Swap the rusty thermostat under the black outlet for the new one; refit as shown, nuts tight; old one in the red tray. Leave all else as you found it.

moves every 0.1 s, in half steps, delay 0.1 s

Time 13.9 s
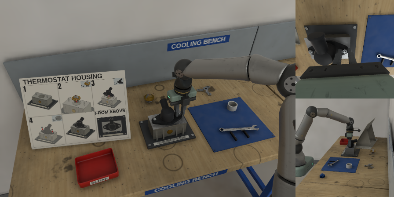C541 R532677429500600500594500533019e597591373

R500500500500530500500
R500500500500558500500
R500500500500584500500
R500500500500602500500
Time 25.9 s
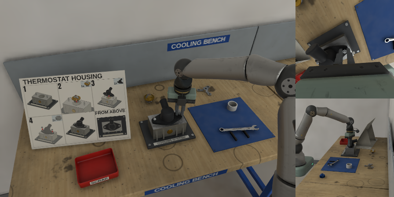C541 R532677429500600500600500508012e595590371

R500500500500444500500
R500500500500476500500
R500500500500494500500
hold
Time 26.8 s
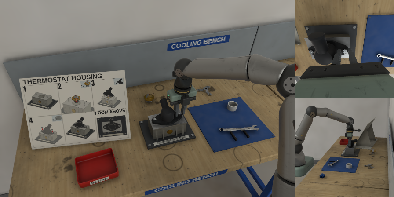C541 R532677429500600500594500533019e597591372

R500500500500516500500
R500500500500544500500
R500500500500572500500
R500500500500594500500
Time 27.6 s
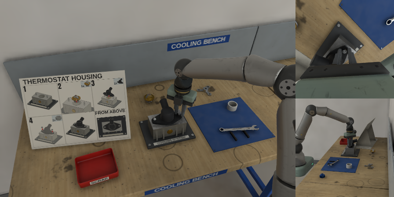C541 R532677429500600500576500434019e591588367

R500500500500610500500
R500500500500612500500
R500500500500612500500
R500500500498612499500
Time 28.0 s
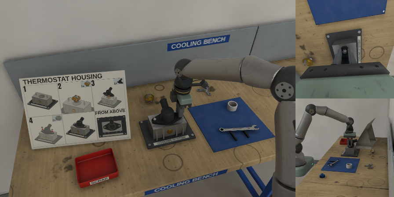C541 R532677429500600500500500400019e588588364

R500500500498612499500
R500500500500612500500
R500500500500612500500
R500500500500610500500
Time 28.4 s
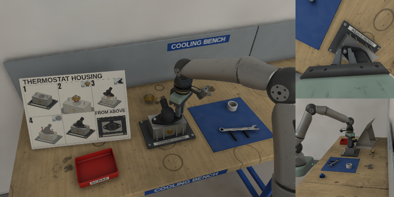C541 R532677429500600500424500435019e585587362

R500500500500612500500
R500500500500612500500
R500500500500612500500
R500500500500612500500
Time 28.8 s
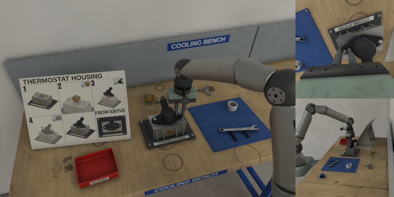C541 R532677429500600500401500515019e582587360

R500500500500612500500
R500500500500610500500
R500500500500612500500
R500500500500612500500
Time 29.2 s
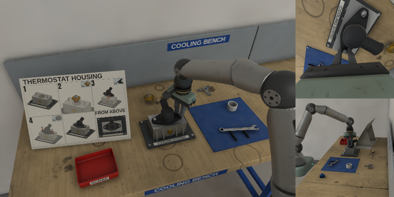C541 R532677429500600500437500578019e580587359

R500500500500600500500
R500500500500582500500
R500500500500556500481
R500500500500526500500
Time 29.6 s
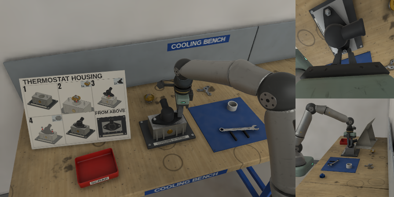C541 R532677429500600500513500599019e577587357

hold
hold
R500500500500484500500
R500500500500458500500
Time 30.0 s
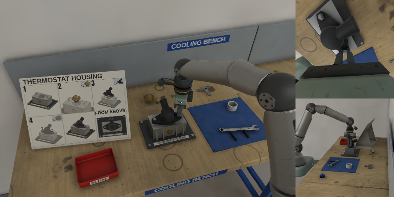C541 R532677429500600500518500598012e577587357

R500500500500430500500
R500500500500408500500
R500500500500396500500e520498511
R500500500500392500500
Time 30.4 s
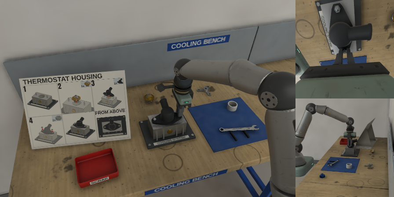C541 R532677429500600500470500596012e578587358

R500500500499392502500
R500500500500392500500
R500500500500392500500
R500500500500392500500
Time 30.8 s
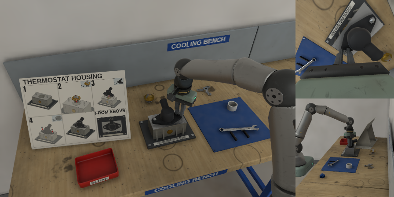C541 R532677429500600500410500543012e582587360

R500500500500392500500
R500500500500392500500
R500500500500392500500
R500500500500392500500
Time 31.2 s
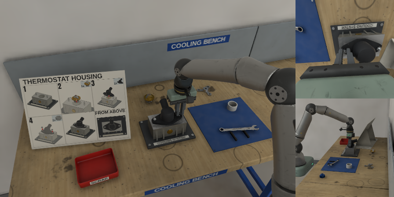C541 R532677429500600500412500452012e585587362

R500500500500392500500
R500500500500392500500
R500500500500392500500
R500500500502392501500
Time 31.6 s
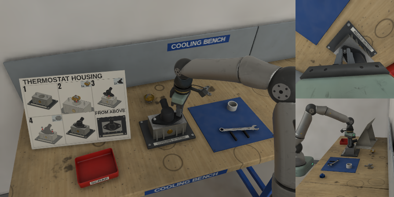C541 R532676429500600500466499406012e587588364

R502500501502392501500
R502500501500392500500
R502500501501392498500
R500500500501392498500
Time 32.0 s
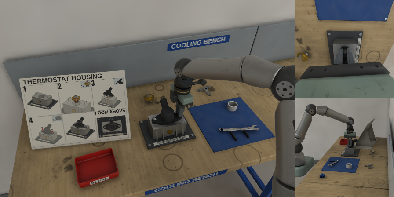C541 R532676429500600500555500417012e591588367

R500500500500402500500
R500500500500420500500
R500500500500446500500
R500500500500476500500
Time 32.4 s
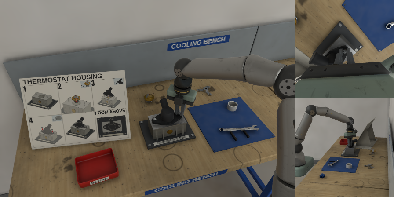C541 R532676429501600500595499470012e593589369

hold
hold
R500488500
R501474498
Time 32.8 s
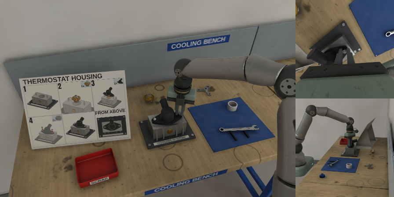C541 R532676429500600500597500475012e593589369

R504470495500508500500
R508476490500520500500
R517488480500544500500
R525500468500566500500
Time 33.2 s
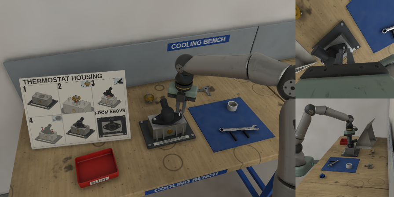C541 R533671428500600500595500468012e594588366

R532506460500586500500
R537508453500600500500
R540508450500604500500
R540508450498606499500
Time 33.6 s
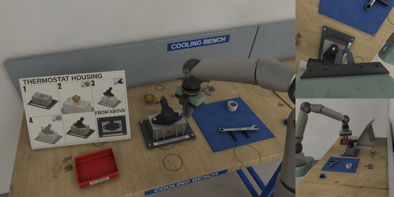C541 R541672418500600500549500413012e595582350

R540508450498606499500
R537510451500604500500
R530520459500600500500
R525536470498596499500
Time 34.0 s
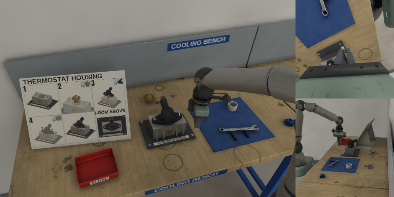C541 R549674407500600501471501404012e596579338

R514560482498596499500
R508580490500592500500
R503584497500574500500
R501574498502552501500
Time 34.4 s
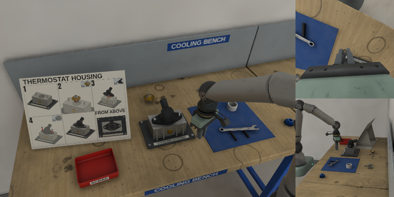C541 R552689404500600499416500445012e595580344

R500554500502528501500
R500530500500510500500
R500512500
hold
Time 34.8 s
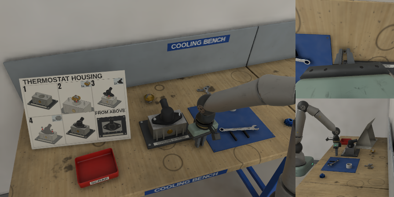C541 R552699404500600500408500462012e594581349

hold
R500500500500500500510
R500500500500500500509
hold
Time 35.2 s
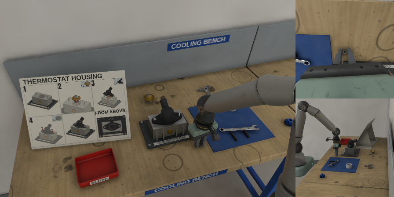C541 R552699404500600500408500462021e594581349

hold
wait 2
R500488500500506500500
R498474499500516500500
R492458499500530500500
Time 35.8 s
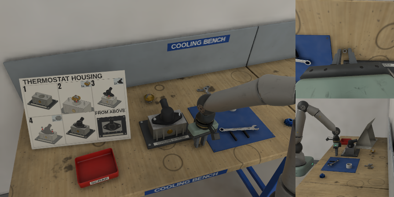C541 R552696403500600500406500467021e594581347

R484446499500546500500
R465446497500566500500
R447450495500580500500
R436450496500592500500
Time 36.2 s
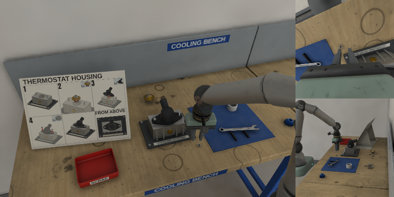C541 R544685403500600500401500514021e594580342

R430448494499598502500
R429450500499600502500
R428452508500598500500
R427460522500594500500e475514542
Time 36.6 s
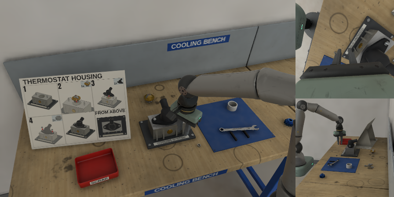C541 R529673403500600500437500578021e590581345

R427468537500590500500
R427476554499584502500
R429480561499576502500
R441486558500564500500
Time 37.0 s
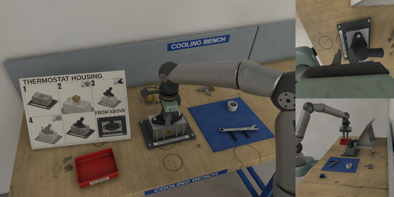C541 R515667412500600500490500599021e584585355

R453494546502550501497
R470508528502532501500
R484522518500518500500
R493538508500508500500
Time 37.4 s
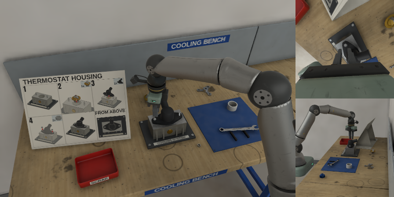C541 R506668421500600500523500597018e575591364

R497550503
R500542500
R500528500
R500512500
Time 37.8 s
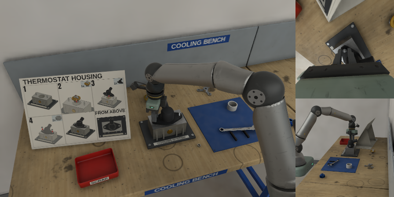C541 R505677422500600500525500597018e572593367

R501504498500500500482
hold
hold
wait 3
R500500500500472500500
